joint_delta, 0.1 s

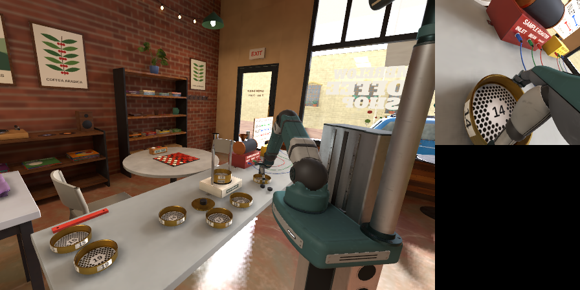R joints 100 56 84 1 0, -42 -671 22, -1 -3 -100, -17 -98 3, 96, tips 16 -22 118, 21 113 119, 4 112 122. Torso joints 594. Base. Camera 451 576 550, -13 -97 -22, -99 12 4

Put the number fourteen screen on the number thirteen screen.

R501459508540500500t501526507i499478506m500489502 B500500500
